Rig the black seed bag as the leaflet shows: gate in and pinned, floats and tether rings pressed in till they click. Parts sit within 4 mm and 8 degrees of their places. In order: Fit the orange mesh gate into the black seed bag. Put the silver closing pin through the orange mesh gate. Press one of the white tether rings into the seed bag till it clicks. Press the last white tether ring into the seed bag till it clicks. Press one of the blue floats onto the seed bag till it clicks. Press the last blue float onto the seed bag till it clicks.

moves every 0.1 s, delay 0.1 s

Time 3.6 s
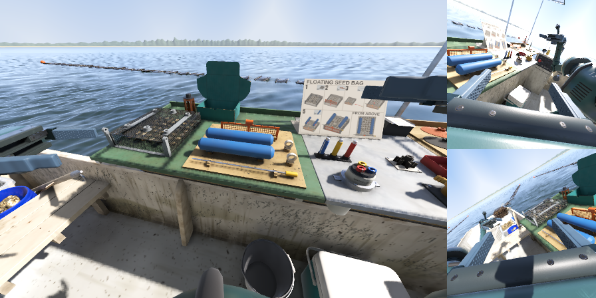C535 R555512309417507555555524580110e630572251 L433537310597507525525488404110e386589246 E496535

hold
R500497500 L500497500
R500491500e500491500 L500491500e500491500
R500482500e500483500 L500483500e500482500
R500476500e501476500 L500476500e499477501
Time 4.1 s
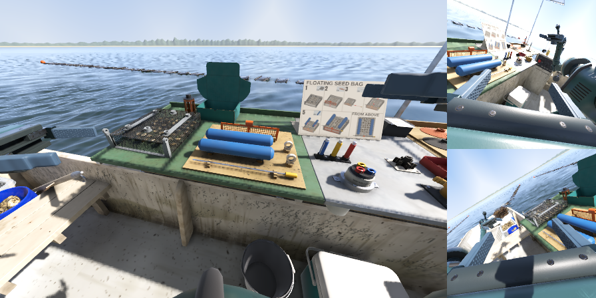C535 R555512309417507555555524580110e631572251 L433537310597507525525488404110e385590246 E496535

R500475500e502475501 L500475500e499477502
R500477500e501477500 L500477500e499478501
R500480500e500480500 L500480500e500480500
R500483500e499484499 L500483500e501482499
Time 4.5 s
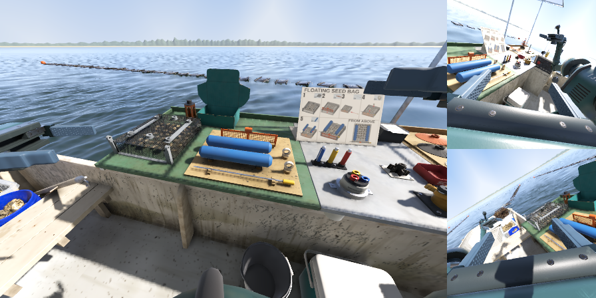C535 R554510309417507555555524580110e631571252 L433535310597507525525488404110e385589247 E496535

R500489500e497491499 L500489500e503486497
hold
hold
hold
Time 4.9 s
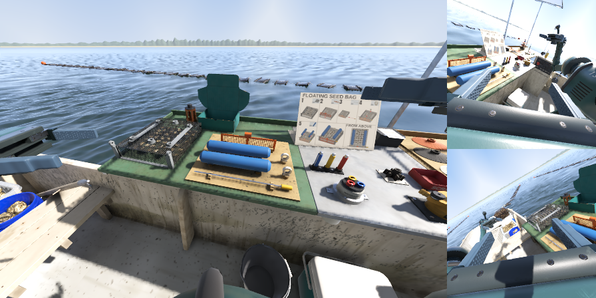C535 R554513309417507555555524580110e630572251 L433538310597507525525488404110e386589246 E496535

hold
hold
B500501498
R500500500 B502505490
B505510477
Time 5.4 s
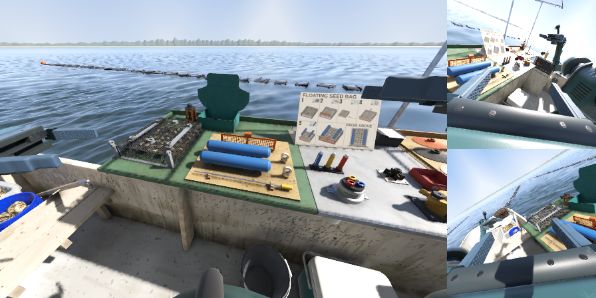C535 R554512309417507555555524580110e630572251 L433537310597507525525488404110e385589247 E496535

B508515464
B511520454
B513524445
B515527436
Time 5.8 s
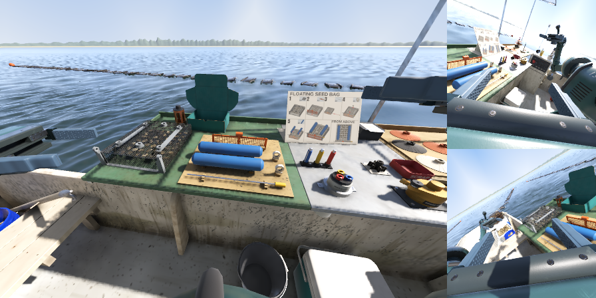C535 R555512309417507555555524580110e629572249 L433537310597507525525488404110e385589249 E496535

B516530430
B517531427
B518531426
B518531426
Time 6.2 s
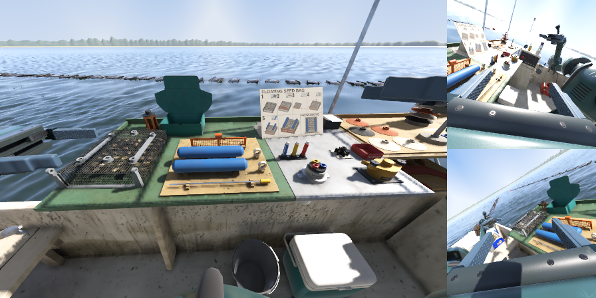C535 R555512309417507555555524580110e629572249 L433537310597507525525488404110e385589250 E496535

B517530429
B516528434
B514525441
B511522449
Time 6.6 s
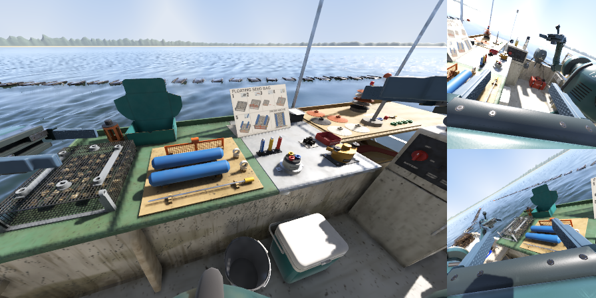C535 R555512309417507555555524580110e630572251 L433537310597507525525488404110e386589246 E496535

B509517460
B506512471
B503507484
hold
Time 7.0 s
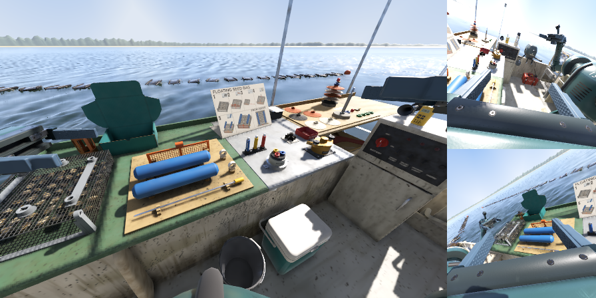C535 R555512309417507555555524580110e630572251 L433537310597507525525488404110e386589246 E496535

hold
hold
hold
hold
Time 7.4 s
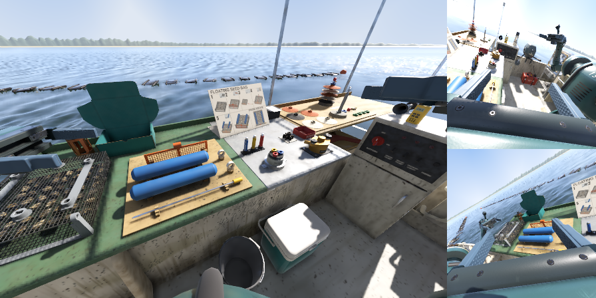C535 R554512309417507555555524580110e630572251 L433537310597507525525488404110e386589246 E496535

R495508505501497497460 L502504512499496501460
R490518512501493494460 L505509526497492502460
R486527518502490492460 L507514539495488503460
R483533522503488490460 L508517547494485504460
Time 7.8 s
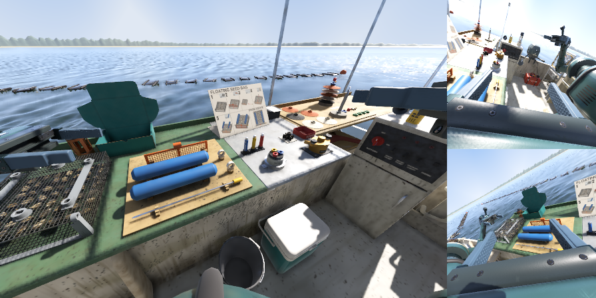C535 R551518312413511549550520584092e631571252 L435540318594509532533486407096e385588248 E496535

R482535523503487489460 L508517550494484505464
R482534522503487489460 L507517550495484505500
R484532521503488489464e504475516 L507517547495484504500
R487531520502489490500e497490524 L506516544495485503500
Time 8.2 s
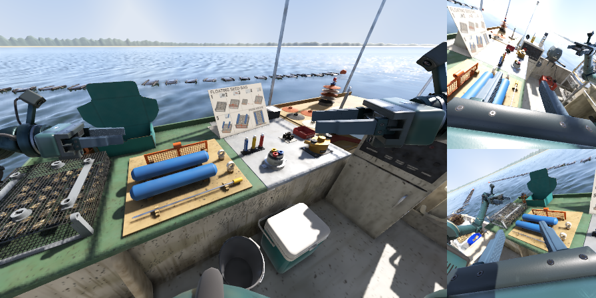C535 R543533322408524532535508593056e633561257 L438548340583519552555481418060e385584254 E496535

R487531520502489490500e489508533 L506515544495485504500
R485534521503488489500 L507517548494484504500
R483537523503487488500 L508519550494483504500
R483539523503487488500 L508520550494483504500e518498530
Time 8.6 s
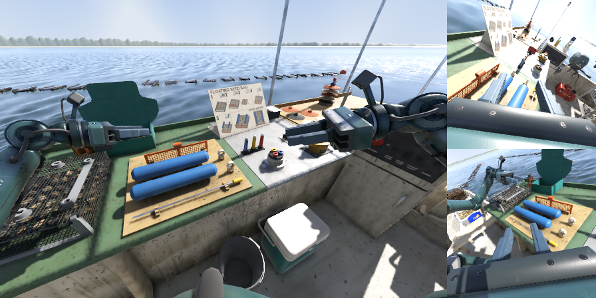C535 R537548331409538516518500598034e625567274 L441555360568529567573478435056e388582265 E496535

R484539523503487488500 L508522548494483505500e522500530
R485540523503487488500 L508525545494483505500
R485542524503487488500 L507523538494483504500
R485544526503487489500 L504518526494482504500
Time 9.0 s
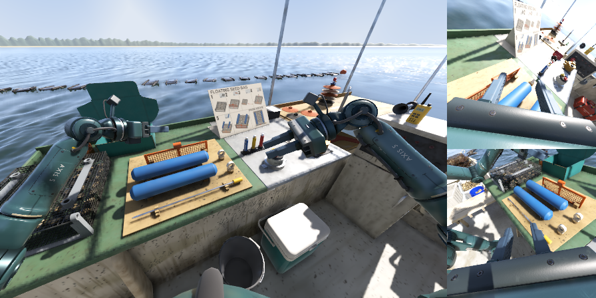C535 R530563340415552502499494600034e615571285 L444564378551538577586478454056e395582275 E496535

R485545526503487489500 L502513517494482505500
R485545525504487488500 L501512514494483505500
R486545525504487488500 L500513513494483504500
R487544525503488489500 L500513513494483504500
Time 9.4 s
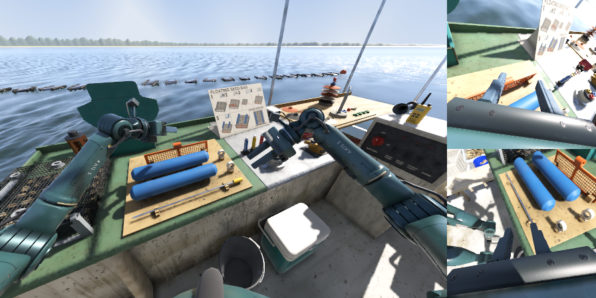C535 R522586352428568486474492596034e597573301 L445571389523550584597482484056e405581284 E496535

R489538522503490490500 L501512512494483505500
R492529516503493492500 L502513511494484505500e518491517
R495519510502495495500 L501513511494484504500e513484517
R498510506501497497500 L500514510494483504500e512479518
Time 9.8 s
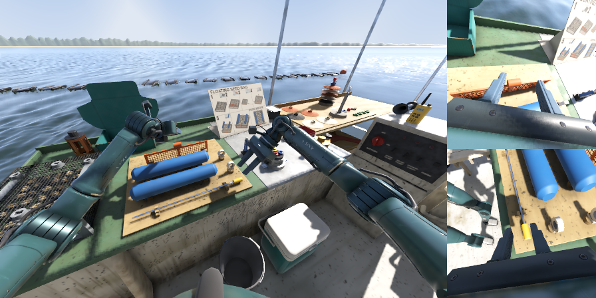C535 R518601360440578479459493591034e585571307 L445577394499558581599488510056e413577291 E496535

R499505503 L501514509493484504500e515478518
L501514509494484504500e519480517
L502512508495486504500e520483515
L501509505496490503500e517487512
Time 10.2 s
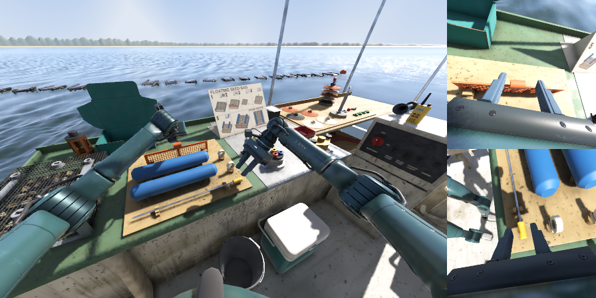C535 R517603362442579478457493590034e584571308 L446583398478564573594495532056e418570297 E496535

L501506503497493502500e511490507
L501503501498496501500e506492504
L500502501499498500500
hold
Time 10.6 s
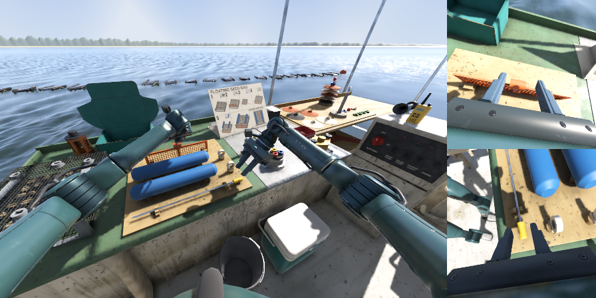C535 R517603362442579479457493590034e584571308 L446586399467567567590500544056e424565301 E496535

hold
hold
R497508499 L498510502500501500500e496499499
R495517498 L496521505501501500500e494499499
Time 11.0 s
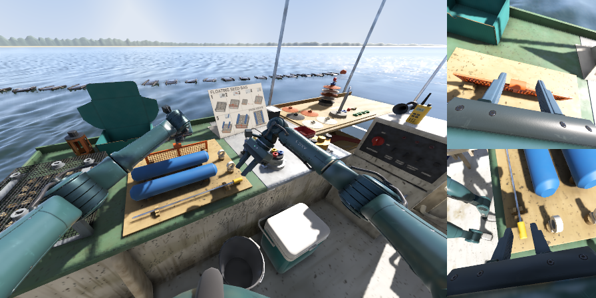C535 R517603362442579479457493590034e584571308 L446587400468567567590500544056e424565301 E496535

R495523498 L496524504e494498499
R496522498 L498520502e496498499
R498518498 L499513501e498498500
R499514500 L499508500e498498500
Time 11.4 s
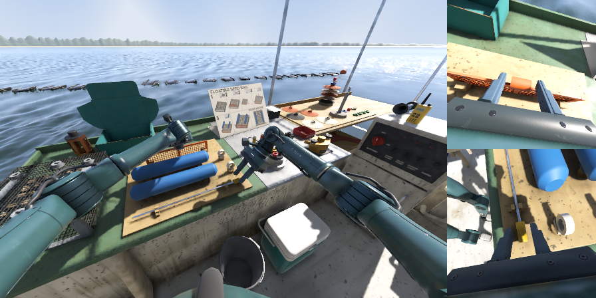C535 R515613361442579478457493590034e583575306 L445596401468566567590499544056e422564301 E496535

R500509501
R500505500 L500501500
hold
R500501500
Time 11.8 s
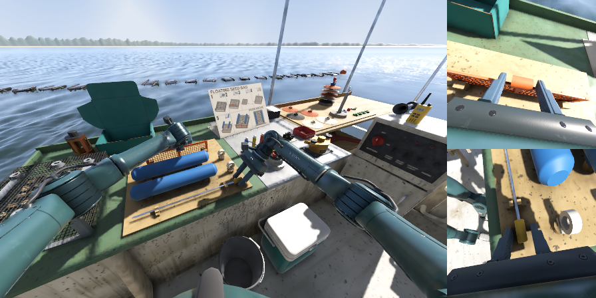C535 R515616361442579478457493590034e582576306 L444597401468567567590499544056e421564301 E496535

R500500500500500500466 L500500500500500500460
L500500500500500500460
R500500500 L500500500500500500460
L500500500500500500460
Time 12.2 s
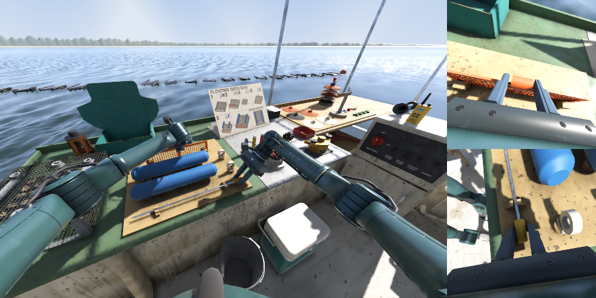C535 R515616361442579478457493590020e582576306 L444597401468567567590499544040e421564301 E496535

L500500500500500500464
hold
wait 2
R500489500 L501487500e496488501
R500477500 L500473500e493474504
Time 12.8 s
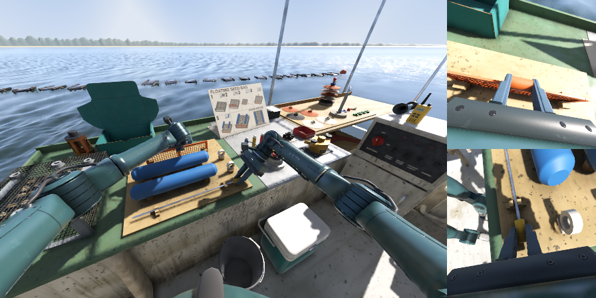C535 R515616361442579478457493590016e582576306 L445597401468567567590499544035e421564301 E496535

R500463500 L500459500e494468505
R501455499500499500500 L499452498
R503451499 L495452491499503500500
R508453500501500500500 L488459482499506500500
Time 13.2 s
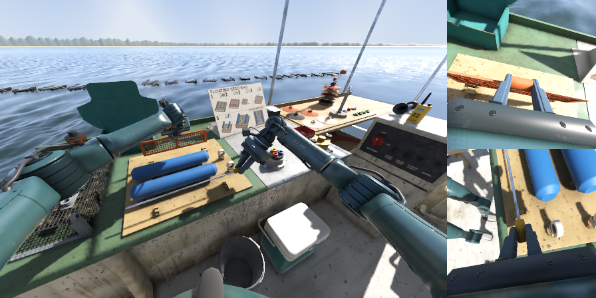C535 R516596361443579478456493590016e584568309 L444576399469567568591500542035e417550302 E496535

R518465500505504501500 L481476471499511500500
R529479501509507503500 L477492462499515500500
R539491502512508504500 L475501457499517500500
R545498502513508504500 L476503458499516500500
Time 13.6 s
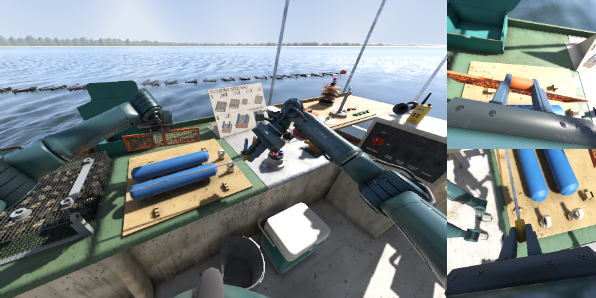C535 R528585361439579494465480591016e597567303 L435569384484567572597500522035e395550289 E496535

R547501502514509504500 L481504467499512500500
R547501502514509503500 L487503477499508500500
R547501502513509503500 L493502486499505500500
R547501502513508504500 L496501493500503500500
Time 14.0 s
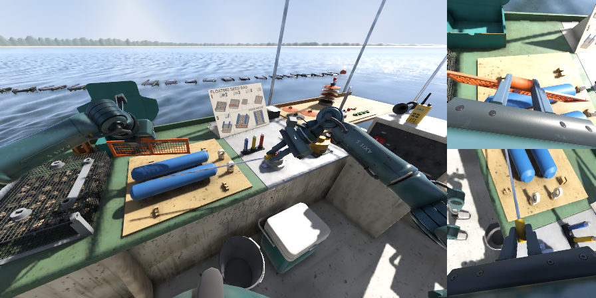C535 R546586363436575516477461589016e611568292 L429570373493568573600501509035e385550279 E496535

R546501502513508503500 L498501498
R542500502512508503500
R532499501509506502500
R521500501506504501500
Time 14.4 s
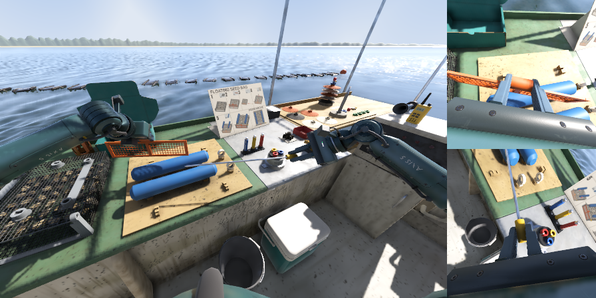C535 R567586364436566539491443582016e625567273 L428570372494568573600500507035e383551276 E496535

R512500501504502501500
R507500500502501501500
hold
R501500500
